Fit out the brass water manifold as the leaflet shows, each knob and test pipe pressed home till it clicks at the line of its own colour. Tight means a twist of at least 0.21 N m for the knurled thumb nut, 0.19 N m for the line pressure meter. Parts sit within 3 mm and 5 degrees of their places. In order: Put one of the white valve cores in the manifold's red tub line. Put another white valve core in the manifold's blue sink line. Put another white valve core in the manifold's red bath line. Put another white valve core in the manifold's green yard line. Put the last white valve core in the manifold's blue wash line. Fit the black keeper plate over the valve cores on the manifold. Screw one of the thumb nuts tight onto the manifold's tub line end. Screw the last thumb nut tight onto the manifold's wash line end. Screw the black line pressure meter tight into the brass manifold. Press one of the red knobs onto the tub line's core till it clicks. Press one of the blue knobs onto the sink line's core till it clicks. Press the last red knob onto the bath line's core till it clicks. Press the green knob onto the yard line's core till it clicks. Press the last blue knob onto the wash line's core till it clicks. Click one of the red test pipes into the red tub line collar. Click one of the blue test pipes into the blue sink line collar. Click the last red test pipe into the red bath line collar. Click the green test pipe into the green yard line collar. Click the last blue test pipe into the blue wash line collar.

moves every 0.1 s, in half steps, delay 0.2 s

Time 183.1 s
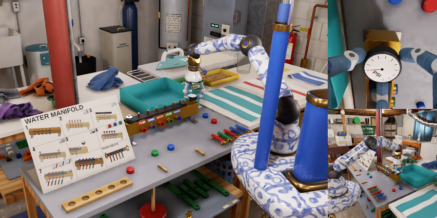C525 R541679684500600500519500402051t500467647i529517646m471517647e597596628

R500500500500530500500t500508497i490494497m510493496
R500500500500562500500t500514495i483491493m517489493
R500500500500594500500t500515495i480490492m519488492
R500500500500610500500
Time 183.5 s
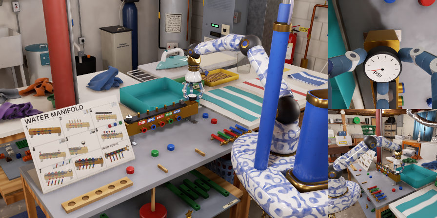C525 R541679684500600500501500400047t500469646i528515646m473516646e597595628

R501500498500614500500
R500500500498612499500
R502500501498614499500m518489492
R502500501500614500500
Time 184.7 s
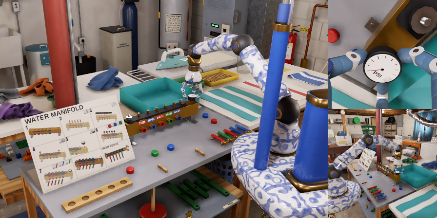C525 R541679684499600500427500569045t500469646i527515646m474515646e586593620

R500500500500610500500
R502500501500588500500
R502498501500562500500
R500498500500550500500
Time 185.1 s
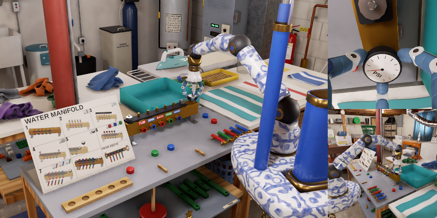C525 R541680684499600500508500600045t500469646i527515646m474515646e582593617

R502500501500548500500
R500500500500546500500
R500498500500546500500
R502498501498548499500i480492492m517488493
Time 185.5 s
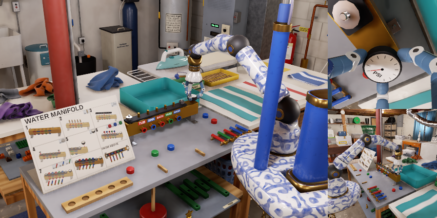C525 R541680684499600500541500591045t500469646i528515646m474515646e580593615

R500500500500546500500
R499500502500536500500i479494492m515487493
R499498502500524500500
R500500500500494500500
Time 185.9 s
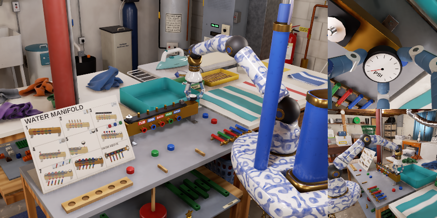C525 R541680683499600500568501573045t500469646i528514646m475516646e579593614

hold
hold
hold
hold
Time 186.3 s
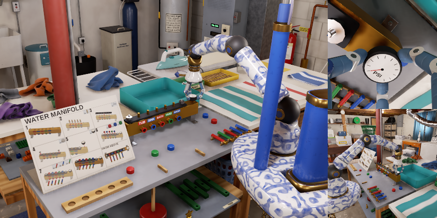C525 R541680683499600500570501571045t500469646i527515646m474515646e579593614

R501500498500504500500
R501500498500508500500
R500500500500510500500
R500500500500510500500
R500500500500510500500i479493492m515486493
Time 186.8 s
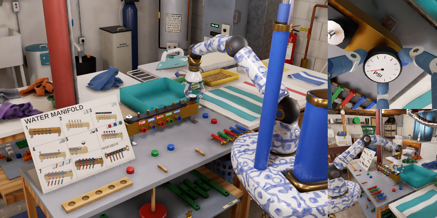C525 R541680683499600500573501569045t500469646i528515646m474516646e578593614

R500500500500510500500
hold
hold
Rt500511496i484494494m511490495
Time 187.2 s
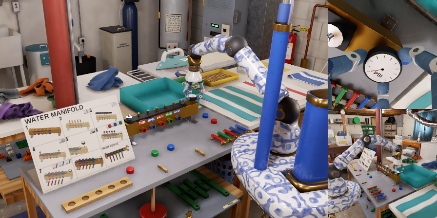C525 R541680683499600500576501565045t500469646i528515646m475517646e578594614

Rt500504499i494499499m504496499
Rt500499500i500501500m499500500
Rt500499500i501501500m499500500
Rt500498500i501501500m498500500
Rt500498500i501501500m498501500
Rt500494500i504503500m494503500
Rt500495500i504503500m494502500
hold
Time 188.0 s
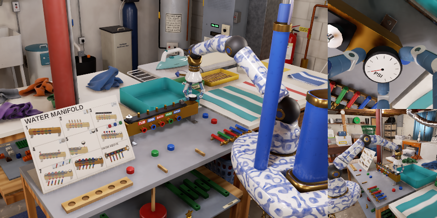C525 R541680683499600500577501564051t500467647i530516646m473518646e578594614

Rm498500500
R502496501i500501500
R502480501
R499466494
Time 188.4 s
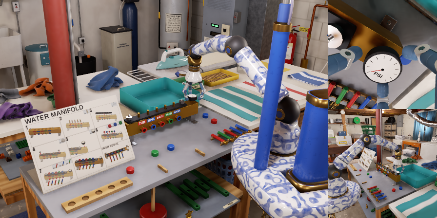C525 R541680683499600500577501564061t500461647i534519646m467520646e578594614

R490460475500492500500
R479462448500480500500
R467470419500468500500
R457480396500458500500
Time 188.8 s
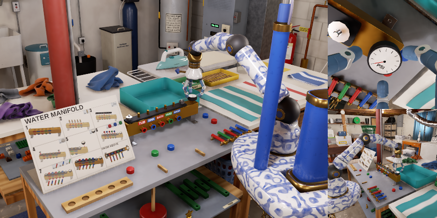C525 R541675683499600500577500564061t500461647i534519646m467520646e579591612

R453490381498448499500
R450496375499440497500
R448502374498436499500
R448510374498432499500
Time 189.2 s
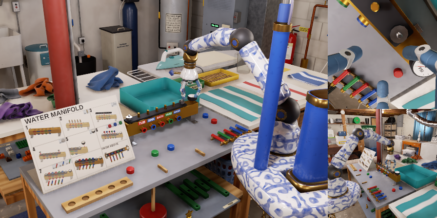C525 R533670665499600501558500581061t500461647i534519646m467520646e580582600

R449524379498430499500
R452536383500430500500
R455546393500434500500
R459552405498440499500
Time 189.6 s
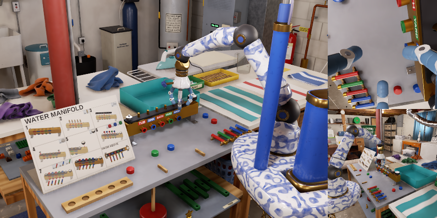C525 R521672635500600500507500600061t500461647i534519646m467520646e581577590

R464552420498448499500
R469544430499456502500
R475536439499462502500
R481528452499472502500
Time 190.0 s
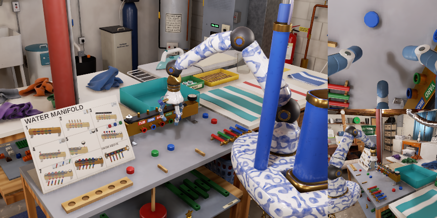C525 R512682615501600501463500593061t500461647i534519646m467520646e576579585

R488516474499484502500
hold
R501498498
R500498500
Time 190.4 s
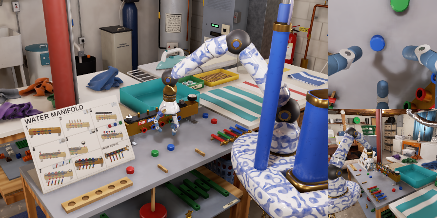C525 R507689604500600500444500583061t500461647i534519646m467520646e572581584

hold
hold
B499501500
B497506500
B495512500
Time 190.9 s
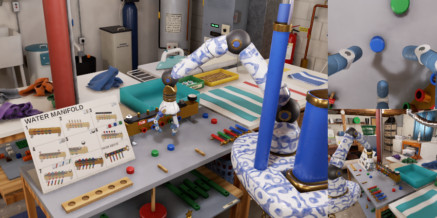C525 R507689604499600500444500583061t500461647i534519646m467520646e572581584

B492519500
B489524500
B486529500
B485531500
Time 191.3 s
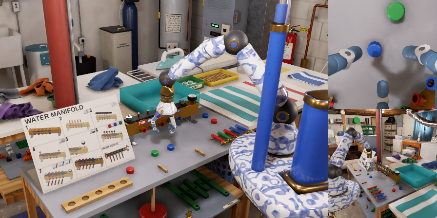C525 R503689601499600500444500583061t500461647i534519646m467520646e569581581

B484534500
B484535500
B485534500
B486532500
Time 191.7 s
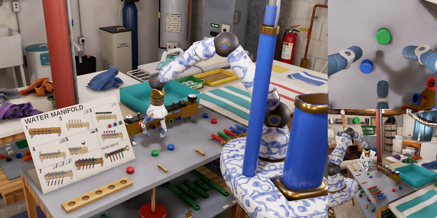C525 R492689592499600500444500583061t500461647i534519646m467520646e557581571

B487528500
B489524500
B491519501
B494512500
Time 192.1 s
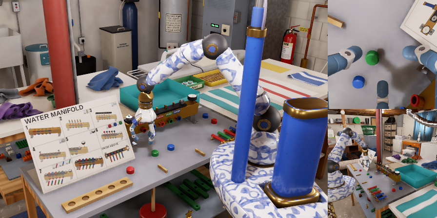C525 R482689584499600500444500583061t500461647i534519646m467520646e546581562

B497505500
hold
hold
hold
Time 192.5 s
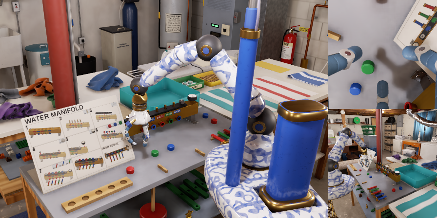C525 R476689579499600500444500583061t500461647i534519646m467520646e541581558

R493508481500490500500
R485518464500482500500
R479526448501474498500
R476528442500472500500
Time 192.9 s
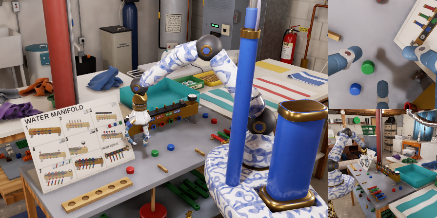C525 R475689578499600500442500582061t500461647i534519646m467520646e541581558

R477528440500474500500
R477526443500476500500
R479522448500480500500
R482518455499484502500
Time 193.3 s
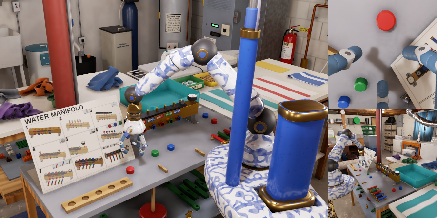C525 R471694568500600500430500571061t500461647i534519646m467520646e536585555

R490518472499490502500
R494520487500494500500
R498514496
hold
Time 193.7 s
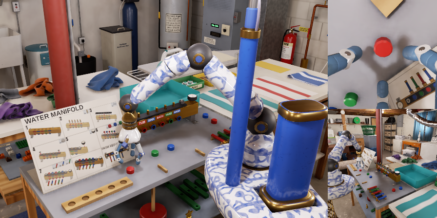C525 R467699557500600500420500560061t500461647i534519646m467520646e532588552

hold
R501512498t500503500i498499500m502498500
R501526498t500505500i496498500m504497500
R500534500t500505500
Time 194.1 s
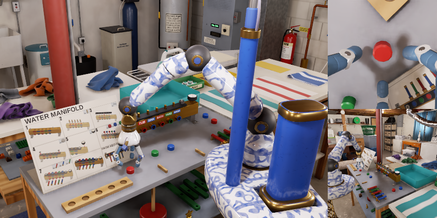C525 R466701556500600500420500559061t500461647i534519646m467520646e531589552

R500534500499500502500t500505500i496498500m504498500
R500530500t500504500i496498500m504498500
R500522500t500501500i499500500m501500500
R500512500t500506498i493496498m508495498
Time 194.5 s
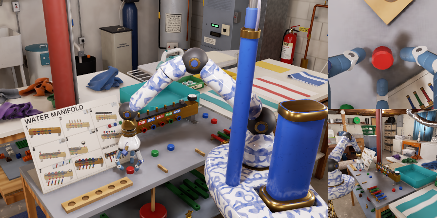C525 R466708556500600500420500559052t500467647i530517646m471517646e528592553

Rt500501500i499499500m501499500
Rt500504499i495497499m505497499
Rt500498501i501501501m498501501
Rt500501501i500500501m501500501
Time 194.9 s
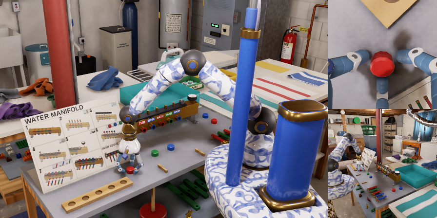C525 R466711556500600500420500559042t500471646i526515645m475514646e527594553

Rt500503501i498499501m503498501
Rt500504500
Rt500505500i496497500m504497500
Rt500505500i496497500m505497500
Rt500505500i496497500m505497500
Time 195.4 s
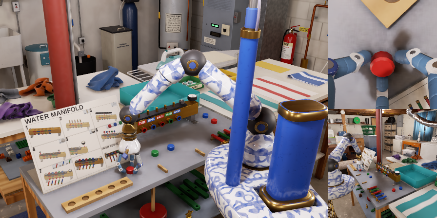C525 R466711556500600500420500559035t500475647i523514647m478512647e527593553

Rt500501500i499500500m502499500
Rt500508496i489494495m511494494
Rt500516492i479488489m521488488
Rt500522488i473485483m527485482
R502496501t500520490
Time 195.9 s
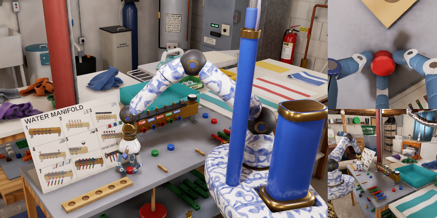C525 R466711556500600500420500559031t500477647i521512647m480511648e527593553

R502484501m525485484
R502468504
R508458522500498500500
R516454541500494500500
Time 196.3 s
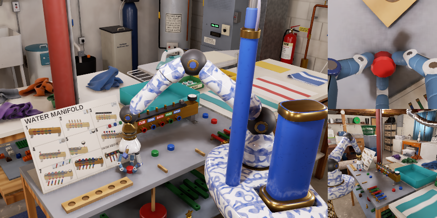C525 R466710556500600500420500559027t500479646i520511646m482510646e528593553

R522446562500486500500
R522438573500478500500
R521432585501472498500
R519430596499466497500
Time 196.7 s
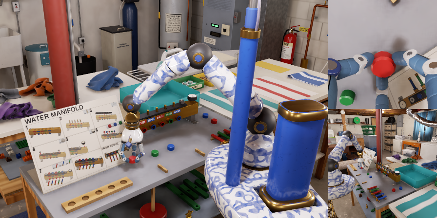C525 R469701562499600500418500557027t500479646i520511646m482510646e534587557

R515432602499462497500
R509436608500462500500
R502444608500462500500
R497452612501462498500
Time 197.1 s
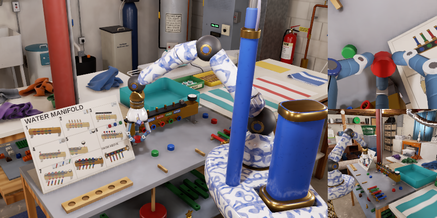C525 R473685584500600499406500534027t500479646i520511646m482510646e542583565

R495464608501464498500
R492470602502468501500
R492476590502474501500
R492480578500480500500
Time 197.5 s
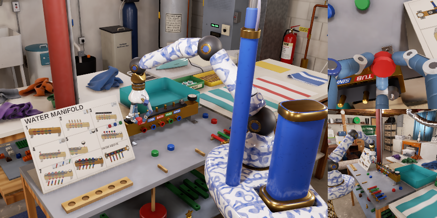C525 R473675607500600499400500507027t500479646i520511646m482510646e544586576

R492486568500484500500m525487484
R494490558502488501500
R496498540502492501500
R497504524
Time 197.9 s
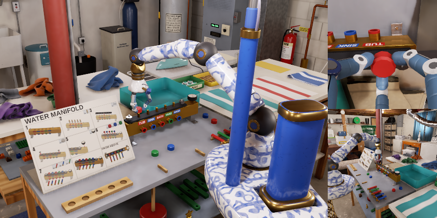C525 R472670624500600499400500491027t500479646i520511646m482510646e541594584

R498506511503498499500
hold
hold
hold
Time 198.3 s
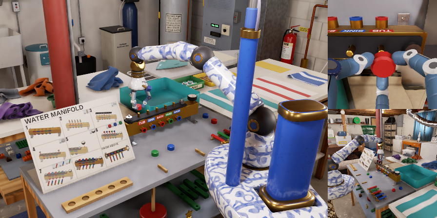C525 R471671630500600500401500487026t500479646i520511646m482510646e540599587

R500500500498500499500
R501500503492500497500
R500504507487500494500
R501508506490500494500
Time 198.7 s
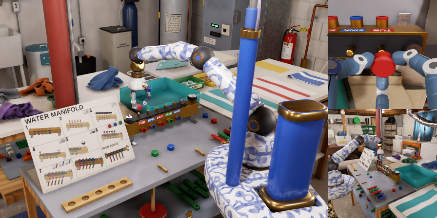C525 R471671630501600500401501487026t500479646i520511646m482510646e539599587

R500512500
R501510498
R502512501
R502512501
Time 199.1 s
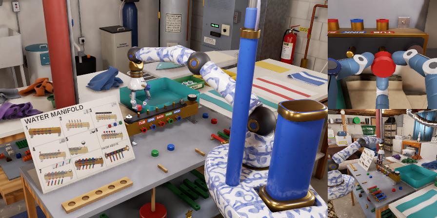C525 R471672631504600494401503487026t500479646i520511646m482510646e537605589

R500510500
R500510500
R500512500
R501512498
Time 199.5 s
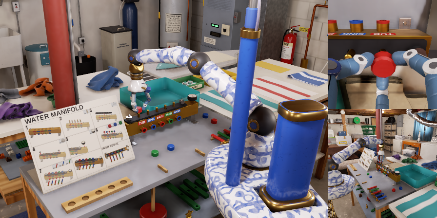C525 R472675631504600494401503487026t500479646i520511646m482510646e537605590

R501510498
R500510500
R499512502
R500512500
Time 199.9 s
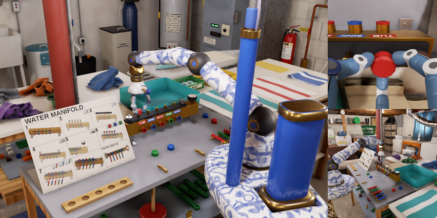C525 R472677631504600494401503487026t500479646i520511646m482510646e537606590

R500512500i474485484m524487486
R500512500
R500514500
R500518500
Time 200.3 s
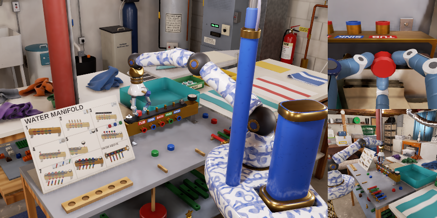C525 R472679631504600494401503487026t500479646i520511646m483510645e537606590

R500522500
R500526500498500499500i475487485m524486485
R500528500
R499502502500500500500
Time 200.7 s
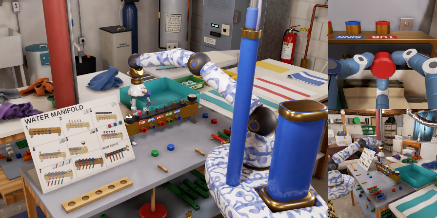C525 R472680631503600495401503487026t500479645i520510645m483510645e537606590

hold
hold
hold
R499502502498500499500
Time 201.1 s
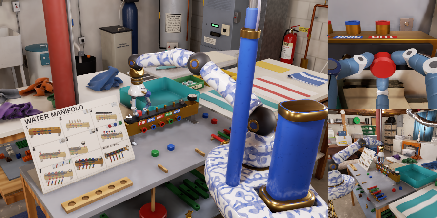C525 R472680631503600495401503487026t500479646i520510645m483510645e537606590

hold
R500502500
R500498500
R500494500
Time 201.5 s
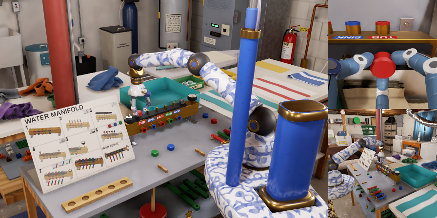C525 R472680631504600494401503487026t500479646i520510645m483510645e537606590

R500492500
hold
hold
R501498498
